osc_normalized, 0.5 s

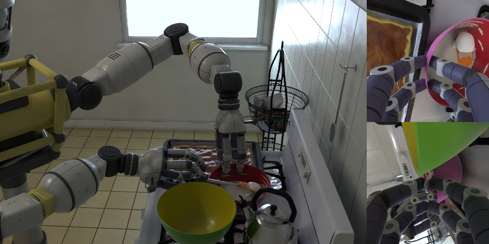R 600 506 150, 56 80 -22, -28 -7 -96, 2, tips 30 -14 234, 29 14 233, -29 9 233, -29 -9 233. L 604 664 105, 29 -17 -94, 81 -49 34, 0, tips 29 10 234, 29 -11 234, -29 -11 233, -29 13 234. Camera 1507 -308 1038, -68 55 -48, 63 77 -1

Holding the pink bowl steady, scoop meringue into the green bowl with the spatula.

[-0.078, -0.124, 0.026, 0.201, -0.269, 0.023, 1.00, 0.000, 0.000, 0.000, 0.000, 0.000, 0.000, 0.000, 0.000, 0.000, 0.000, 0.000, 0.000, 0.000, -0.001, 0.000, 0.000, 0.000, 0.000, 1.00, 0.000, 0.000, 0.000, 0.000, 0.000, 0.000, 0.000, 0.000, 0.000, 0.000, 0.000, 0.000]
